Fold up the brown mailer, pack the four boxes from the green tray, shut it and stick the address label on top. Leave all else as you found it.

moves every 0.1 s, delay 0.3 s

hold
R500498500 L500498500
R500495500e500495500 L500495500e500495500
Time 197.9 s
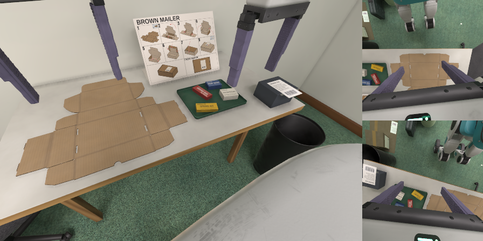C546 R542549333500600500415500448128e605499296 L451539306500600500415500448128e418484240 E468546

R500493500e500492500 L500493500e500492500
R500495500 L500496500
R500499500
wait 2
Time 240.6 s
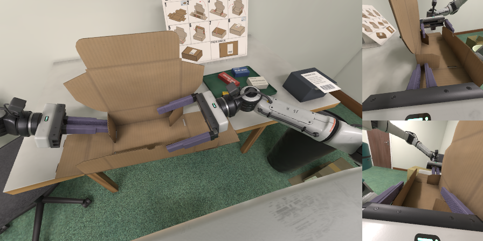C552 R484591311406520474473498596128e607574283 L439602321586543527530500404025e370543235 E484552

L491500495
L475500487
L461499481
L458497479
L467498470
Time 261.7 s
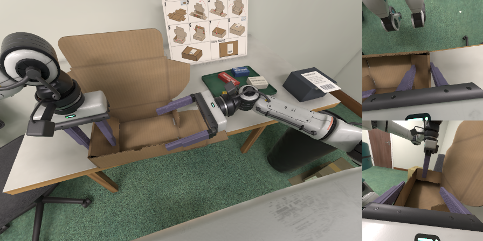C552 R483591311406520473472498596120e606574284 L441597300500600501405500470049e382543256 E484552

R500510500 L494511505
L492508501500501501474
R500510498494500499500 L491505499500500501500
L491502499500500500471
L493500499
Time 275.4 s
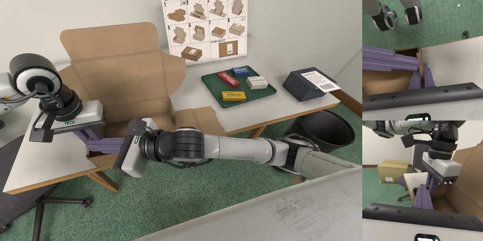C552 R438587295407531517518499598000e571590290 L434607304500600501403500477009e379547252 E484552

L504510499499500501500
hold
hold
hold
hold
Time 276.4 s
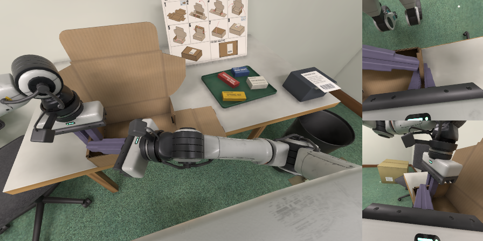C552 R438588295407532517518499598000e572591290 L434607304500600501403500476009e380548252 E484552

hold
hold
hold
R499510501 L504507499499500500490
R500498501 L504505499
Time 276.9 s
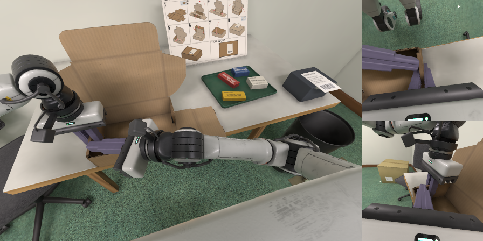C552 R438588295407532517518499598000e572591290 L434607304500600501403500476009e380548252 E484552

R498490501 L504503499
R497485501 L503501499
R496489500
R495496499e495496504 L501501500500500500510
L500501500500500500505
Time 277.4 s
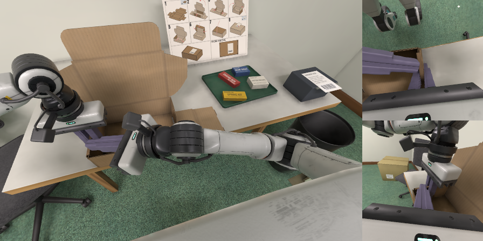C552 R438584295409537517518500598000e569588293 L436607303500600500403500476009e380547252 E484552

R499501500
hold
hold
hold
L500500500
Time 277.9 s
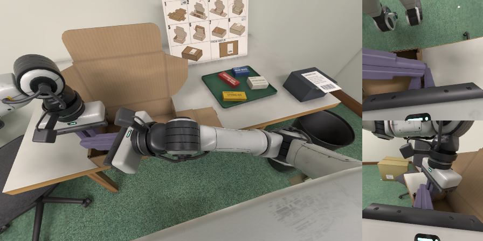C552 R437584294409537517518500598000e567587294 L436607303500600500403500476018e381547252 E484552

L500495500
L500490500500500500486
L501493500
L501497500
hold
hold
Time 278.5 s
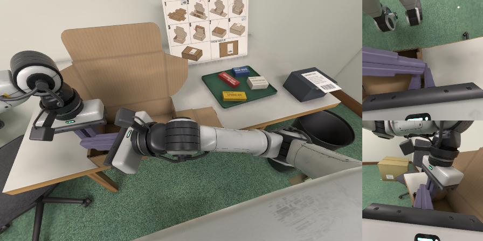C552 R437584294409537517518500598000e567587294 L436605303500600500403500476009e381546252 E484552

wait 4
L500499500
hold
hold
hold
R500506500 L500503500500500500505
R500512500 L500507500
R500515500 L500508500
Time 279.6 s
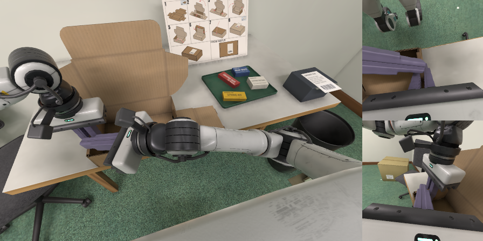C552 R437584294409537517518500598000e567587294 L436604303500600500403500476009e381546253 E484552

R501515500 L500507499
R502520501 L499508499
R502524501 L499511499
R502525501
L499512499
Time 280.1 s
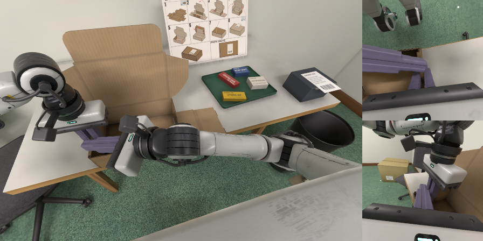C552 R436586294407534517517499598000e568589292 L436606304500600500403500476009e381547253 E484552

hold
hold
hold
L499505499500499500490
L499501499500499500513
L499498499
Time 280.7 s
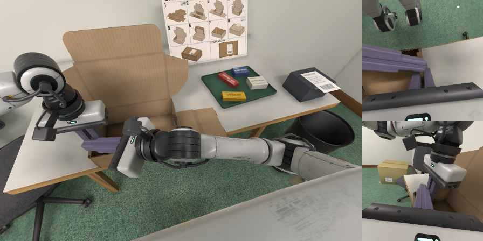C552 R436586295406531517517498598000e569591290 L435606304500600500403500477009e380547253 E484552

L499497499
L499495500
L499496501
L500498501
R502523501
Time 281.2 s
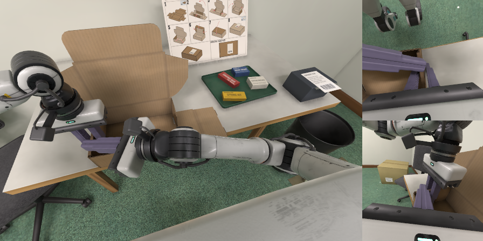C552 R436586294406531517517498598000e569591290 L436605303500600501403500476022e380547253 E484552

R502516501
R502507501
R503498501
R503490501498500496500e495489513
R501489501 L500500500
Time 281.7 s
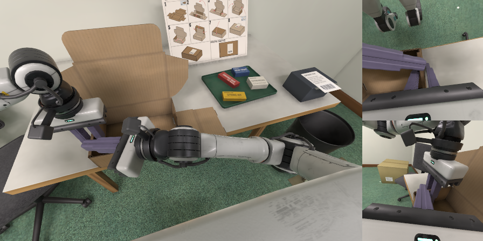C552 R436586294407533517517499598000e569590290 L436604303500600500403500476022e381546253 E484552

hold
hold
hold
R522501494500495499540 L500501500500500500478
R543502488500489499540
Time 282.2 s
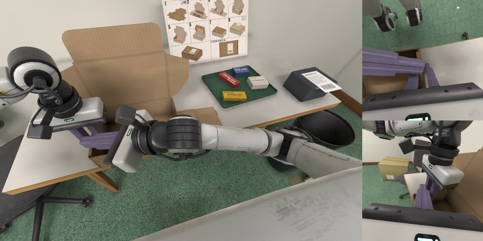C552 R437582294409537516517500598000e567587294 L436604303500600500403500476022e381546253 E484552

R552502485500487499540
R551503484500486499540e564457500 L500501500
R550503484500486498535
R551503485500486498500 L500501499
R549503485500487499500 L500501497
